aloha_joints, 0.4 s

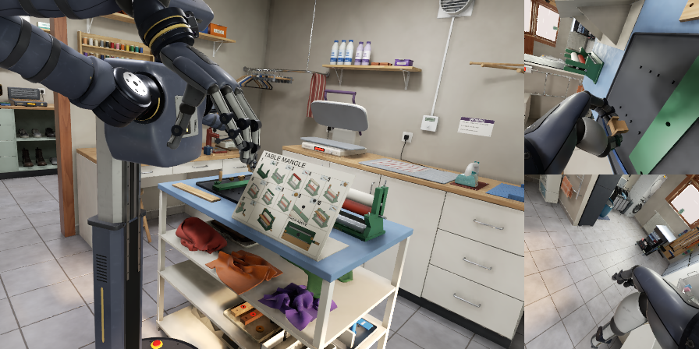R joints 41 119 -26 120 108 -58 17, 392 -444 416, 0 0 -100, 100 0 0, 96, tips 15 -12 123, 21 106 124, 4 106 125, -13 107 122, -28 104 102. L joints 103 136 -114 73 131 -65 -128, 107 722 123, 29 34 -89, -75 66 2, 24, tips 15 -29 124, 24 -67 125, 6 -67 125, -10 -42 56, -22 -42 51. Torso joints 813. Base. Camera 579 -872 499, -24 94 -24, 96 27 10
[1.793, 2.378, -1.982, 1.281, 2.290, -1.130, -2.241, 0.25, 0.015, -0.029, 0.124, 0.024, -0.067, 0.125, 0.006, -0.067, 0.125, -0.010, -0.042, 0.056, -0.022, -0.042, 0.051, 0.712, 2.076, -0.462, 2.089, 1.877, -1.017, 0.293, 1.00, 0.015, -0.012, 0.123, 0.021, 0.106, 0.124, 0.004, 0.106, 0.125, -0.013, 0.107, 0.122, -0.028, 0.104, 0.102, 0.813, 0.000, 0.000, 0.000]

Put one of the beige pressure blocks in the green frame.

[1.705, 2.268, -1.929, 1.532, 2.254, -0.945, -1.987, 0.09, 0.018, -0.057, 0.113, 0.022, -0.052, 0.120, 0.006, -0.053, 0.119, -0.011, -0.042, 0.057, -0.021, -0.041, 0.052, 0.711, 2.075, -0.458, 2.087, 1.879, -1.021, 0.292, 1.00, 0.015, -0.012, 0.123, 0.021, 0.106, 0.124, 0.004, 0.106, 0.125, -0.013, 0.107, 0.122, -0.028, 0.104, 0.102, 0.812, 0.000, 0.000, 0.000]
